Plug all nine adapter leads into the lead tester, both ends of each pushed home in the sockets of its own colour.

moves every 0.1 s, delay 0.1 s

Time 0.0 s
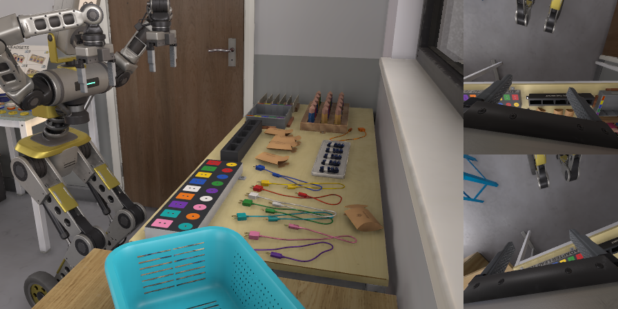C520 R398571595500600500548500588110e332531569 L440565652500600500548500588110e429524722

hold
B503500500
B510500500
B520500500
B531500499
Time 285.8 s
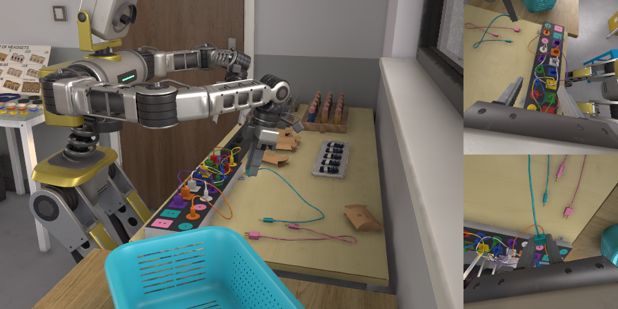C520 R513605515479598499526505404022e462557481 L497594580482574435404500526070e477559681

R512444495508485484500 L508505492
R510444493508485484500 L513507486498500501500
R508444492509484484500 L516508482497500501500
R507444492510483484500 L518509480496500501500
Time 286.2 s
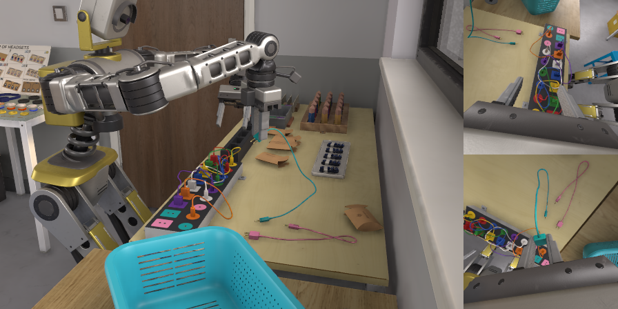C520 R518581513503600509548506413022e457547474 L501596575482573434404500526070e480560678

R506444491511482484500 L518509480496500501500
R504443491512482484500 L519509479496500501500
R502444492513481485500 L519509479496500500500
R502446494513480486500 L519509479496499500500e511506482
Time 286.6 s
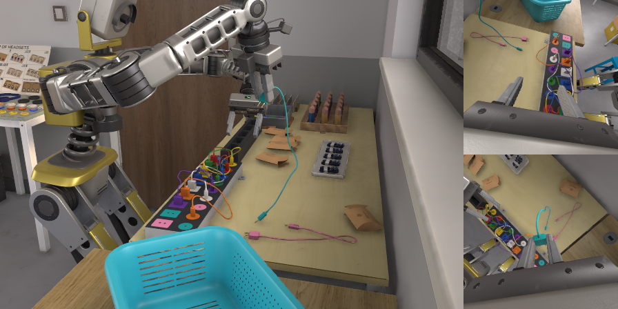C520 R520556509521593529571505430022e451541469 L509600566480568430404500527070e486564670

R502449496513479486500 L519510479496499501500e511507480
R502457500512481489500 L519509479496500501500e511508478
R502467503511485492500 L519509479496500501500
R501478507508489494500 L519510480496500501500
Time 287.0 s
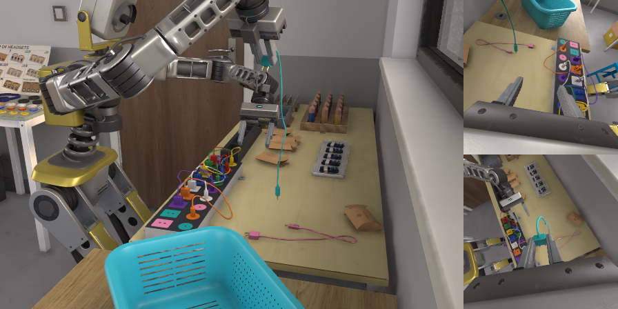C520 R521536508526581552589502454022e450536470 L517604557479564426404500527070e491568661

R500486508505493496500 L519510480497500501500
R498493510 L517508481497499501500
R496498510 L515507484497499500500
R496500508 L512506487497500500500
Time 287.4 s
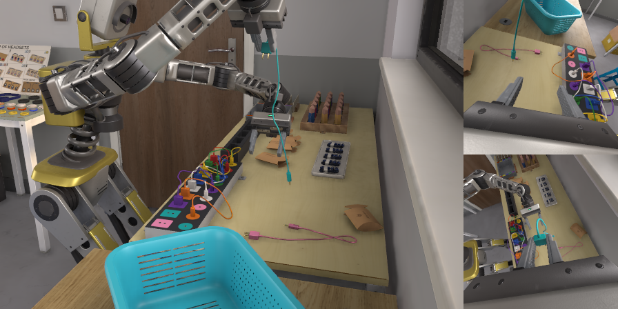C520 R520530512524577559592500462022e452535473 L525608549479560423404500526070e494572651

R496501505 L509505490
L506503493499500500500
R499500501 L504502496499499500500
L502501498
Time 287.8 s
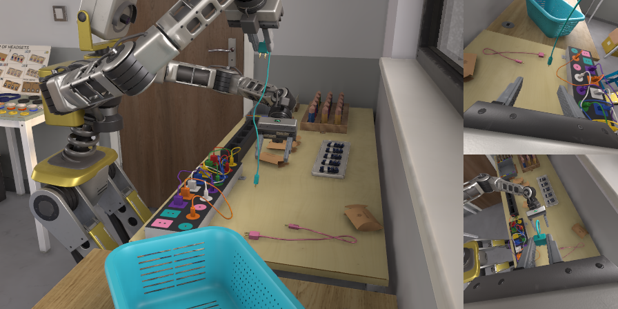C520 R519531513525577559592500461022e451535472 L528610545478558421404500527070e495574645

hold
hold
hold
hold
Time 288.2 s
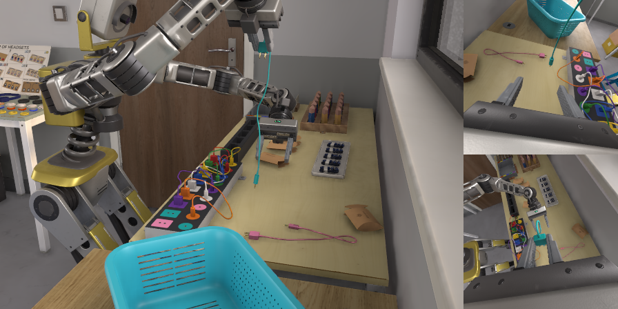C520 R519531514525577559592500462022e451535472 L529610545479557421403500526070e495575644

hold
hold
hold
hold
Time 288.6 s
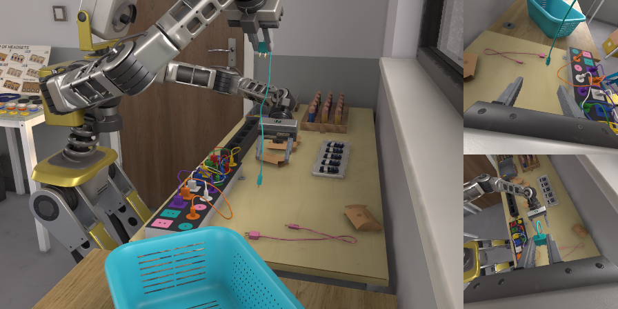C520 R519531514525577559592500462022e451535472 L529610545479557421403500526070e495575645

hold
hold
L496504489502500501474
L491509477504500503500
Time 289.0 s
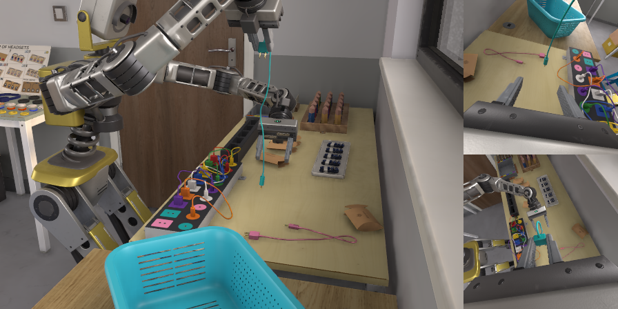C520 R519531514524577559592500462022e451535472 L529610544479558421403500526070e495575645

L487513467505501504500
L486514464505500505500
L487510465504500504500
L490507469503500502500
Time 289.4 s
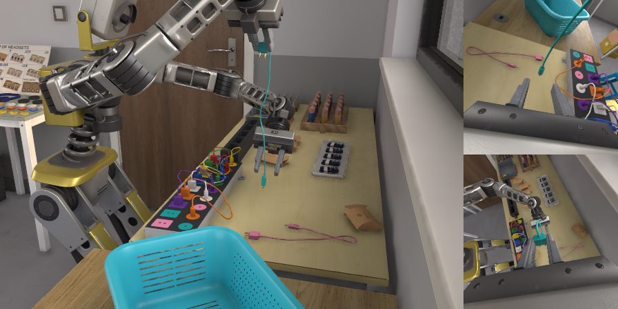C520 R519531514524577559592500462022e451535472 L523616530474561425404492526044e497575633

L494503476
L497501484
L499500493
hold
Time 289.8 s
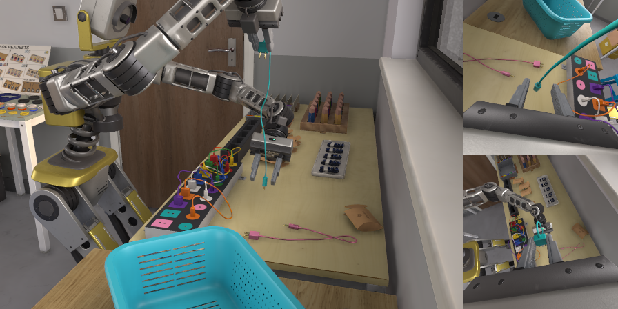C520 R519531514525577559592500462022e451535472 L521617521474563427404490526044e497575623

L500500500
hold
hold
hold
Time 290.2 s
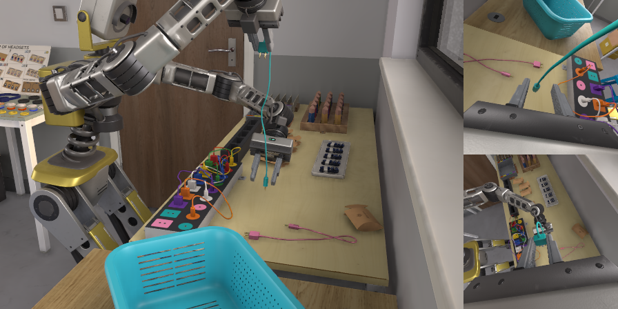C520 R519531514524577559592500462022e451535472 L521617521474563427404490526044e497575623

hold
hold
hold
hold
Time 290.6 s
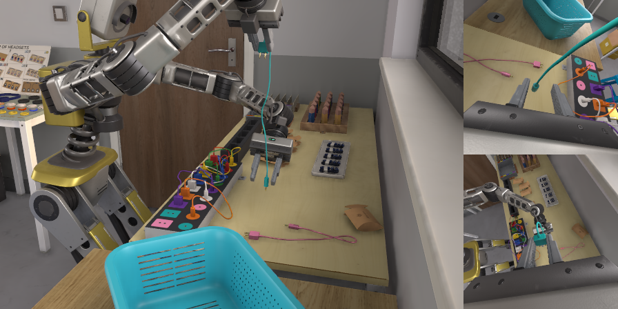C520 R519531514524577559592500462022e451535472 L521617521474563427404490526044e497575623

L506501499502500496490
L510501498503500493482
L507500498
L503500500500500498500
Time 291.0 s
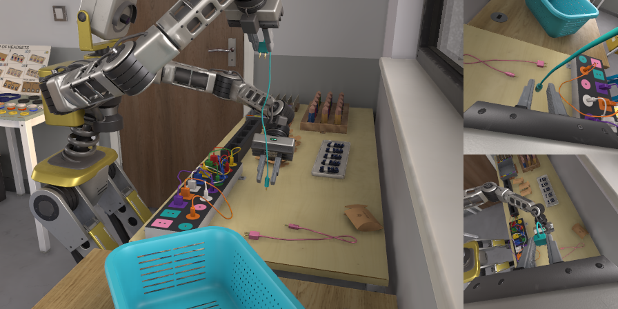C520 R519531514525577559592500462022e451535472 L523617521478566428404496526026e497574621

L501500500
hold
L500500500500500500474
hold
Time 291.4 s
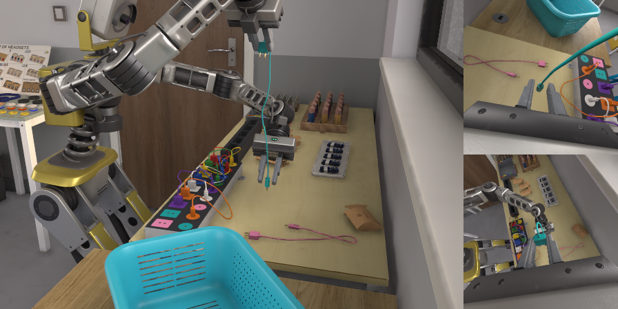C520 R519531514525577559592500462022e451535472 L523617521478566428404497526013e497574621

hold
hold
hold
L501500500
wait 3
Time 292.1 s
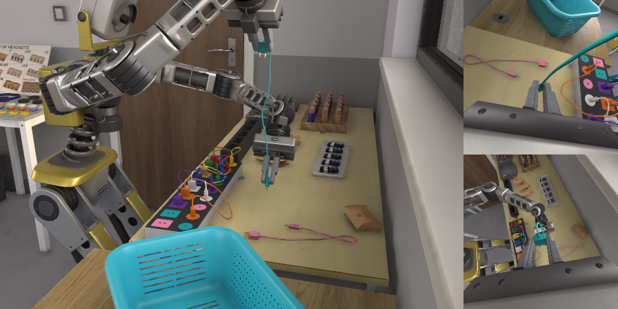C520 R519531514524577559592500462022e451535472 L524617521478566428404497526011e497574621

hold
R491504496499499500500 L490497494
R480508490497499501500 L478494487
R467512483496499502500 L464490479501500499500
R459515479494499503500 L455488474e502484494
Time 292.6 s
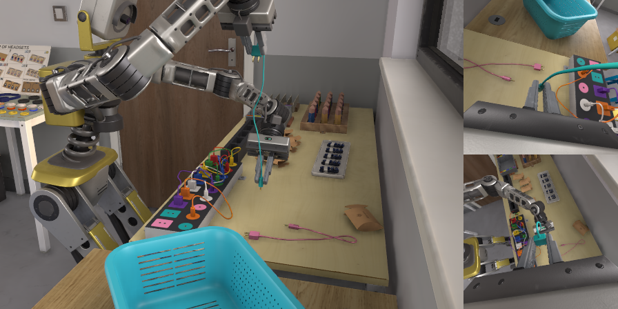C520 R513533511523579557593500462022e449537469 L518616517478566428403497526011e497573621

R454518476493498503500 L448486470500500499500e502479487
R451518475493498503500 L446485469500500499500
R450519475493498503500 L445484468500500499500
R450519475493498503500 L446486469501500499500
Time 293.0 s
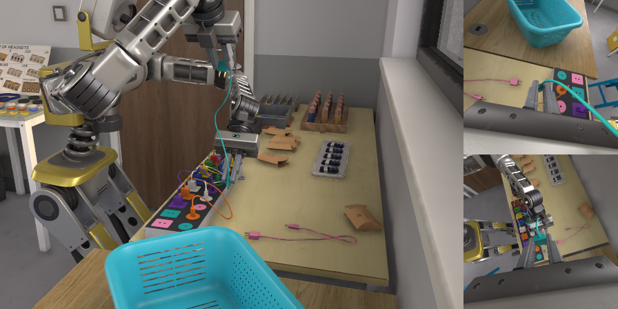C520 R493540501520585549593499464022e436543457 L495609504480567428403498526011e498565616

R451519475493497504500 L449497471501500499500
R451519475493498504500e456509484 L455510474500500499500
R453518476493498503500 L470523483
R455517478493498503500 L486530492
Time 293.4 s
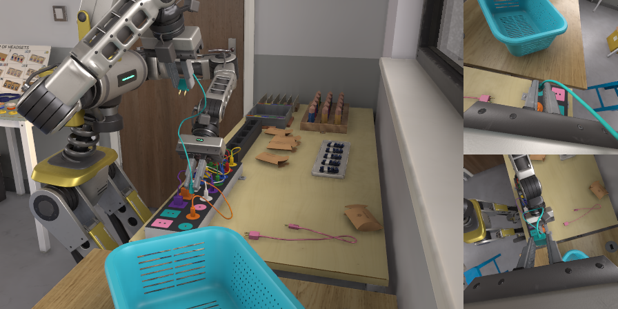C520 R472549490515590541594500467022e418548448 L475610492481568429404500526011e495557602

R462515481494498503500 L497526498500500500500
R470512485495498502500 L500517499
R479507489497499501500 L500509500
R487505493e483499500
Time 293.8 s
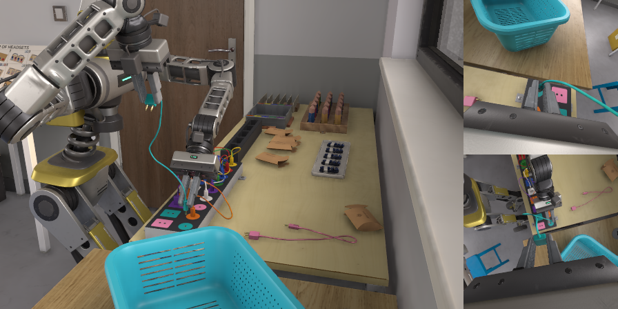C520 R457555483511594533595500469022e402551446 L473620491481568429404500526011e493561599

R494503497
hold
R500500500
hold
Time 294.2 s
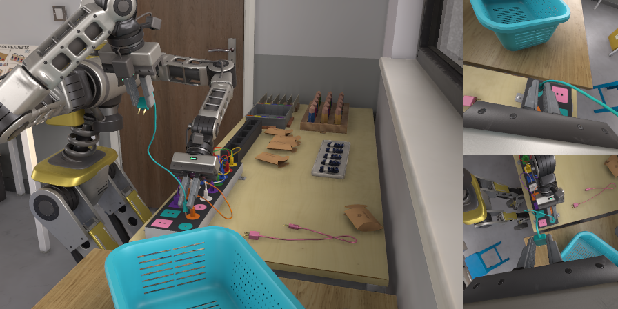C520 R455556482511594533595500469022e397551445 L473620491481568429403500526011e493562598

hold
R500500500499500500500
hold
hold
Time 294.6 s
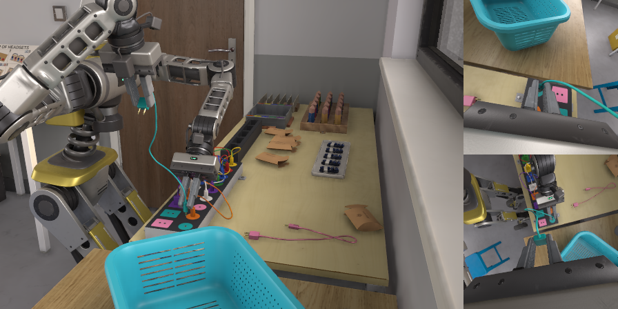C520 R455556482511594532595500469022e397551445 L473620491481568429403500526011e493562598

hold
L500503499
L500507498
L499510497
L499510497
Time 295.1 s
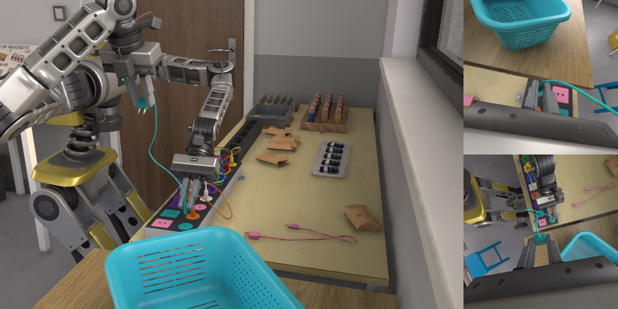C520 R455556482511594532595500469022e397551446 L473622491481568429403500526011e493563598

L499509498
L499508498
L499507498
L500506498
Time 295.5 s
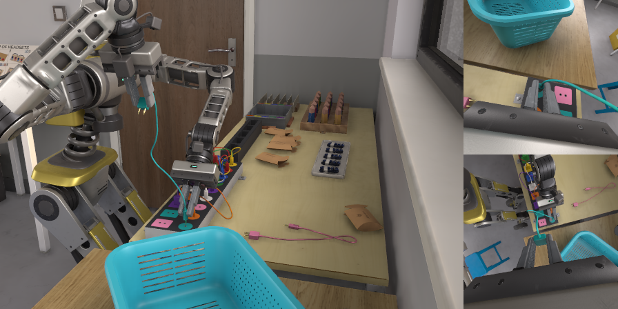C520 R455556482511594532595500469022e397551446 L473625490481568429403500526011e492565597

L500505500
L500505501
hold
hold
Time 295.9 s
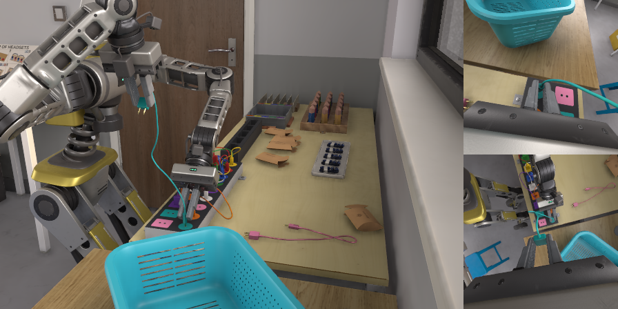C520 R455555482511594532595500469022e397551446 L472627489481567428403500526011e492567596

L500507502
L501510502
L501512502
L500514502
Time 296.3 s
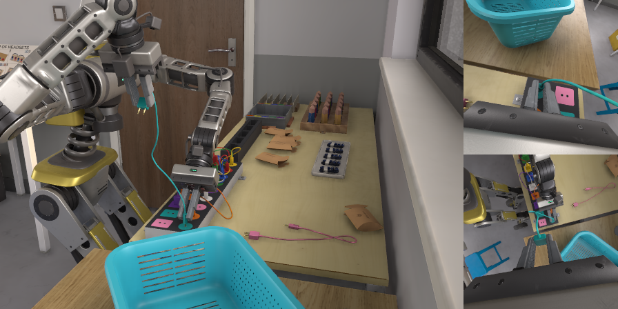C520 R454555482511594532595500469022e397551445 L473628489481566428404501526011e492567597

L500516502
L500518502
L500518502
L500518502
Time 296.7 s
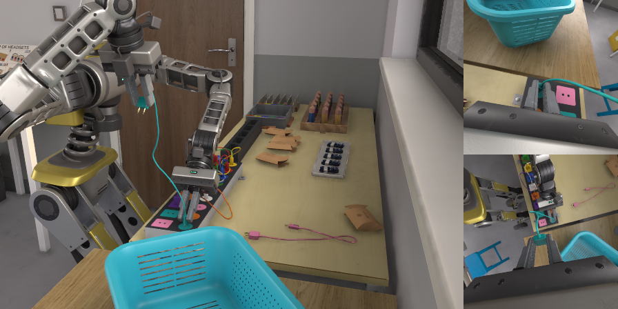C520 R454555482511594532595500469022e397551446 L473628489481565427403501526011e492569597

hold
hold
L500509501
L500504501
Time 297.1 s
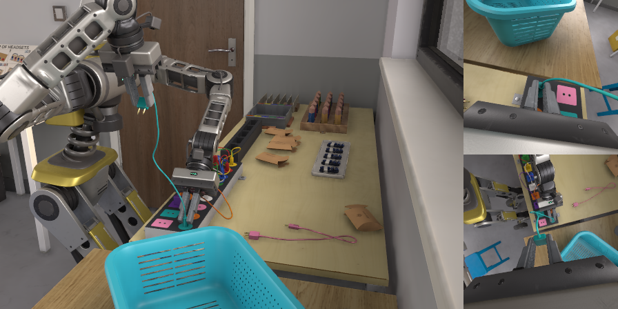C520 R454555482511594532595500469022e397551445 L473629489481565427403500526011e491569597

L500501501
L500498501
hold
L500497501
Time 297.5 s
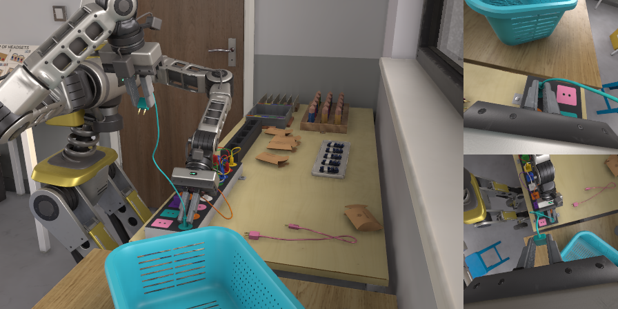C520 R455556481511594532595500469022e398551445 L472629489481567429404500526011e491568596

hold
hold
L500498501500500500511
L500499501
hold
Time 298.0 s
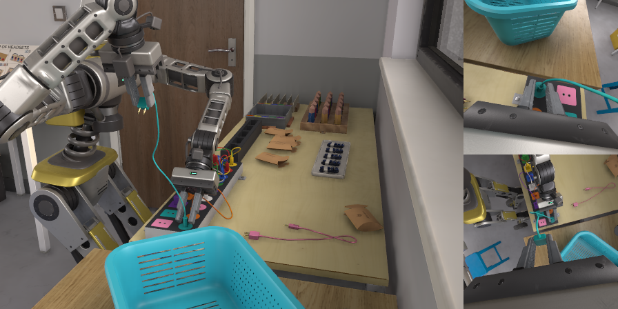C520 R455555482511594532595500469022e398551446 L472629489481568429404500526022e491568596

hold
R500500500
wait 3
R501503505 L502490507
R503506511 L504479515
R505509518500499500500 L508468526501500500500
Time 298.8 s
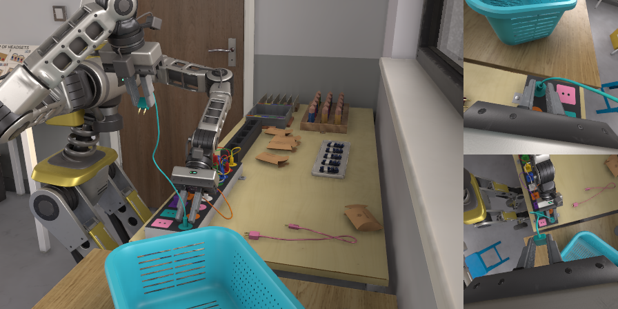C520 R455556482511594532595500469022e398551446 L473628490481568429404500526022e492567597

R507513523 L509463536
R508517530499499501500 L512462545502500499500
R509519536 L513465550503500499500e508469547
R511522542499499500500e522498502 L514467552504500499500
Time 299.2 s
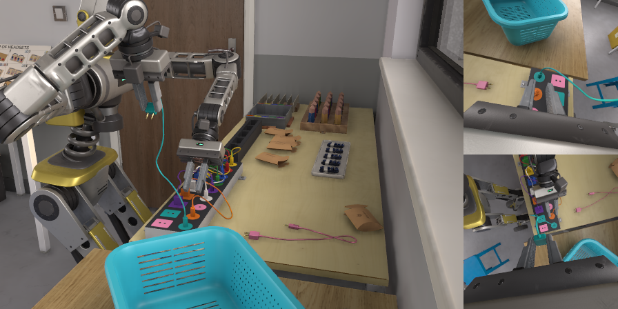C520 R457561492510594532596500470022e401552446 L477613505482569430403500526022e498555612

R513526546500498500500 L514468552504501499500
R513531546503498499500 L512471546504501500500
R511538542507499498500 L510477538503501500500
R506546525515499495500 L507484526502500500500
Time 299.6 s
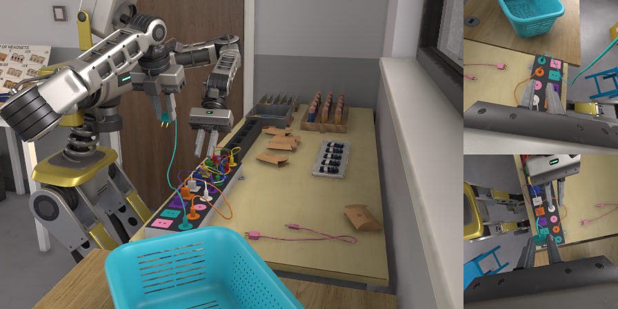C520 R463573511509594532596500473022e412552447 L483599526482573434403500526022e498545633

R502551508524499493500 L504490517502500500500
R497549489529499493500 L501495508
R494545478529500492500
R494545473526501492500
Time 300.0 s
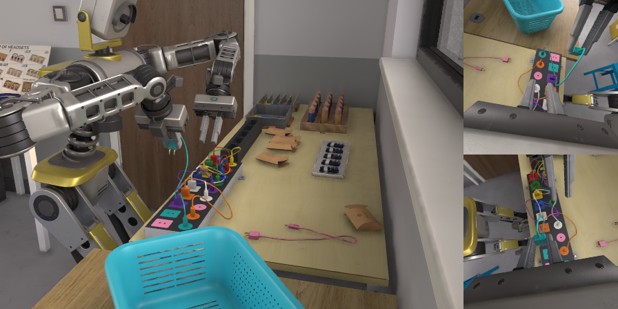C520 R464593516514579559597501475022e396559445 L485594534483574435403500526022e497544642

R494547473522501493500
R496543479515501495500
R497537486508500497500
R498527493
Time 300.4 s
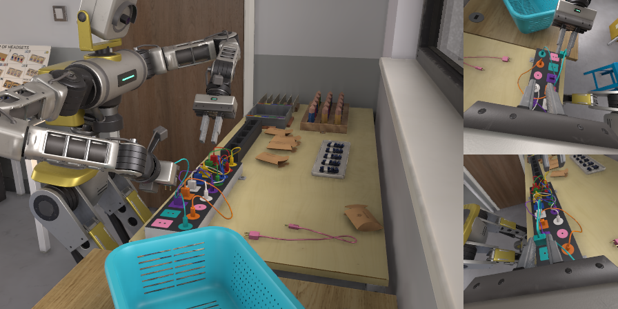C520 R461612506522554581596501473022e383558447 L485594534482574435403500526022e497544642

R498518496501500499500
R499508498
R500503499
hold
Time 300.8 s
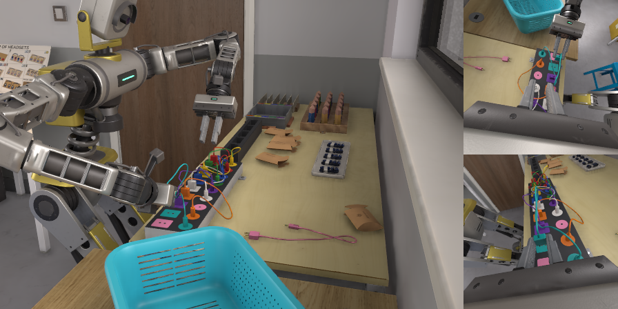C520 R461620504523551583596500473022e385560447 L485594534482574435403500526022e497544641

hold
hold
R501503503
R502506505
R502509506
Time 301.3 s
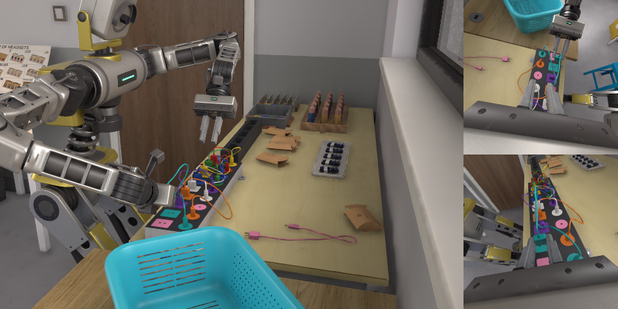C520 R461621504523551583596500473022e385560446 L485594534482574435403500526022e497544641

R502509505
R502509505
R501508504
R501506503
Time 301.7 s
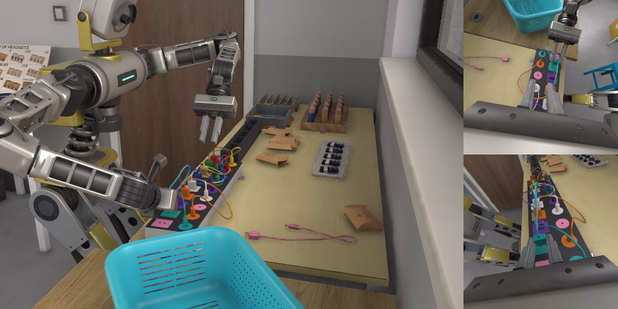C520 R462625506523551583596500474022e388562446 L485594534482574435403500526022e497544641

R501505501
R500505500
R500504500
R500504499
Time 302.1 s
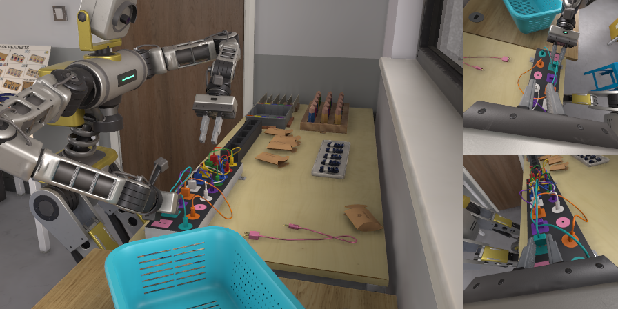C520 R462627507523551583596500474022e389563446 L485594535482574435403500526022e497544641

hold
hold
R499506498
R499509497
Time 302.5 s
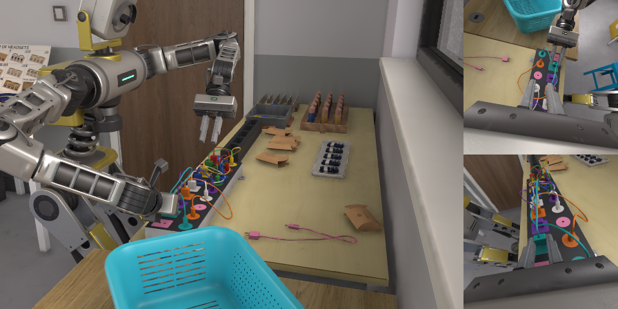C520 R462627507523550583596500474022e389563446 L485594535482574435403500526022e497544641

R499512497
R499513498498500501500
R499515498
R499518498
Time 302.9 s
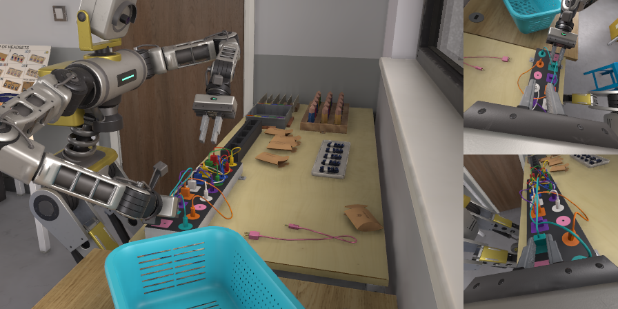C520 R462629507523549584597499474022e390564446 L484594535482574435403500526022e497544641

hold
hold
hold
R500509498
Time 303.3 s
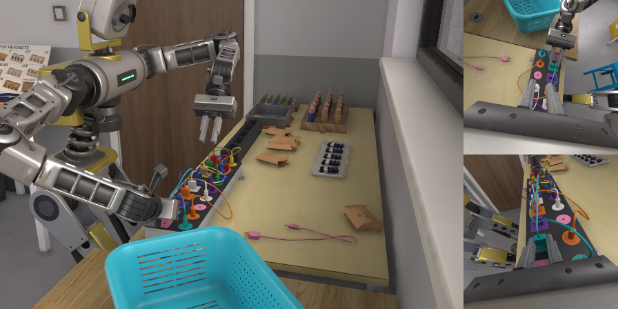C520 R462630507523548585597499474022e390565446 L484594535482574435403500526022e497544641

R500504499
R500501499
R500498499
R500497499
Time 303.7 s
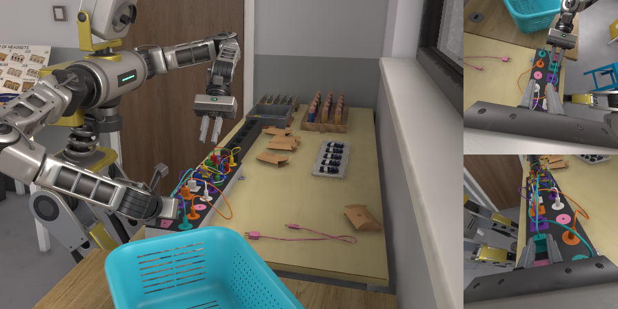C520 R462630507523550583597499474022e390565446 L485594535482574435403500526022e497544641

hold
hold
R500498499500500501511
hold
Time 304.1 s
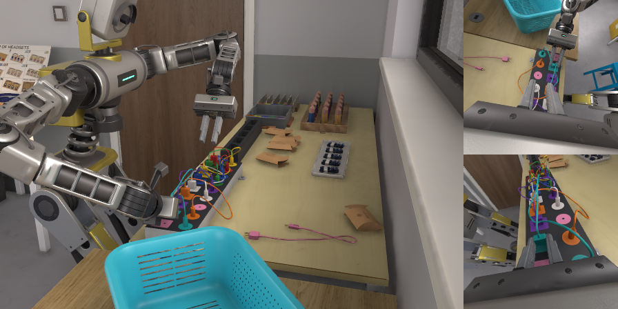C520 R462630507523551583596499474022e390564446 L485594534482574435403500526022e497544642

hold
R500501499
hold
hold
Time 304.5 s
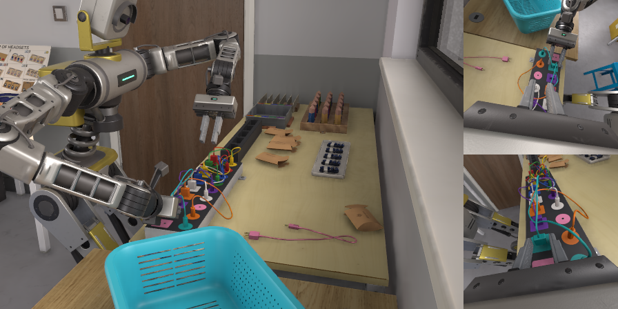C520 R462630507523551583596500474033e390564446 L485594534482574435403500526022e497544641

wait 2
R498492495
R497483490
R496472484 L500500500
R495464481499500500500
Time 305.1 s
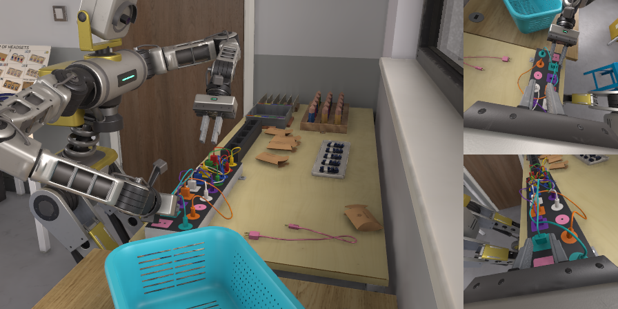C520 R461626505523551583596500474033e388562446 L485594534482574435403500526022e497544641

R495458481497500501500
R495456484496500501500
R496461487496499501500e484493504
R498469490496500501500e489498503
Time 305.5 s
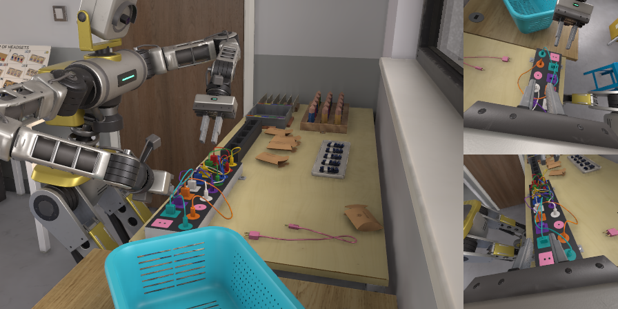C520 R459609497522555581596500473033e379555448 L485594534482574435403500526022e497544641

R499479494497500501500
R499487497
R499494498
hold
